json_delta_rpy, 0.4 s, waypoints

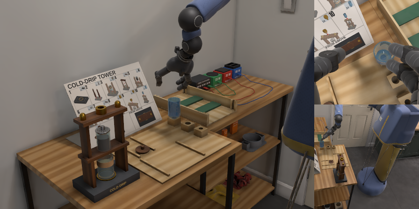R 821 -196 1004, 58 -19 -79, -53 -82 -19, 70, tips 0 -47 177, 15 45 178, -15 46 178. Camera -163 981 1560, 62 -68 -39, -75 -66 -2

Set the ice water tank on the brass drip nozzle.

{"arm": {"position": {"x": 8.3, "y": -44.0, "z": -73.5}, "rotation": {"roll": -11.1, "pitch": 2.9, "yaw": 9.8}, "thumb": {"thumb_x": 0.0, "thumb_y": -0.6, "thumb_z": -0.1}, "index": {"index_x": 0.0, "index_y": 0.3, "index_z": 0.0}, "middle": {"middle_x": 0.0, "middle_y": 0.3, "middle_z": 0.0}}}
